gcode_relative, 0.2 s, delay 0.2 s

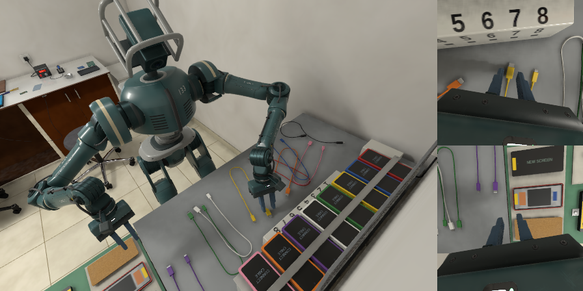R 381 -345 127, 34 6 -94, 15 -99 0, 28. L 539 105 37, 32 -11 -94, -33 -95 0, 28. Base. Camera 834 -258 766, -63 40 -66, 61 79 -10

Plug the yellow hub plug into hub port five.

T2 G91 G1 X-0.1 Y0.0 Z-5.2
